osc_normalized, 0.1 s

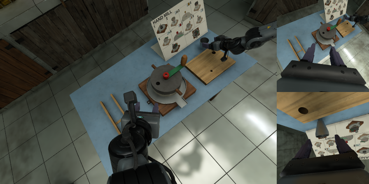R 488 -670 114, 59 -56 -58, 69 72 0, 78. L 637 -27 442, 19 -65 -73, -96 -27 -1, 50. Base. Camera 539 77 867, 31 -31 -90, -90 -39 -18

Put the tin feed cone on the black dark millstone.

[-0.001, -0.003, -0.003, 0.000, 0.000, 0.000, -0.66, 0.000, 0.000, 0.000, 0.000, 0.000, 0.000, -0.05, 0.000, 0.000, 0.000]
